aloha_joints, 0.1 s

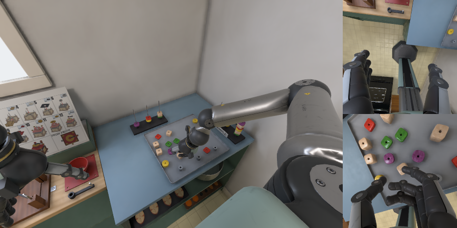R joints 86 71 -116 125 -48 -32 -113, 458 -316 82, 37 3 -93, -37 -91 -18, 7, tips 0 -40 145, 23 13 147, 0 -15 123, -23 -20 110. L joints 138 34 -112 130 -69 34 -85, 388 132 365, 0 0 -100, 0 -100 0, 126, tips 0 76 145, 23 -74 147, 0 -74 147, -23 -74 147. Torso joints 845. Base. Head -32 42. Camera 125 -46 729, 63 -39 -67, -53 -85 0
[2.408, 0.592, -1.953, 2.270, -1.208, 0.592, -1.487, 1.00, 0.000, 0.076, 0.145, 0.023, -0.074, 0.147, 0.000, -0.074, 0.147, -0.023, -0.074, 0.147, 1.509, 1.236, -2.016, 2.175, -0.844, -0.554, -1.974, 0.06, 0.000, -0.040, 0.145, 0.023, 0.013, 0.147, 0.000, -0.015, 0.123, -0.023, -0.020, 0.110, 0.845, 0.000, 0.000, 0.000, -0.554, 0.728]

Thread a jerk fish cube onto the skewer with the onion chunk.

[2.408, 0.591, -1.953, 2.269, -1.209, 0.592, -1.487, 1.00, 0.000, 0.076, 0.145, 0.023, -0.074, 0.147, 0.000, -0.074, 0.147, -0.023, -0.074, 0.147, 1.488, 1.259, -2.025, 2.194, -0.819, -0.574, -1.998, 0.06, 0.000, -0.040, 0.145, 0.023, 0.013, 0.147, 0.000, -0.015, 0.123, -0.023, -0.020, 0.110, 0.845, 0.000, 0.000, 0.000, -0.554, 0.729]
